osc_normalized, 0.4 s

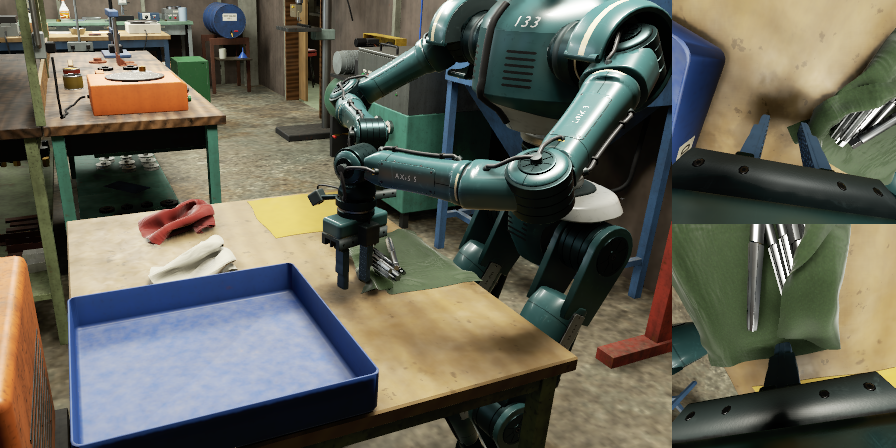R 326 -127 24, 0 0 -100, 100 1 0, 0. L 455 85 31, 0 0 -100, -96 -29 0, 40. Base. Camera 873 958 518, -37 -85 -37, -92 40 2

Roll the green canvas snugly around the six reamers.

[0.000, 0.000, 0.000, 0.000, 0.000, 0.000, 1.00, -0.024, -0.020, 0.029, 0.000, -0.001, 0.369, 0.27, 0.000, 0.000, 0.000]
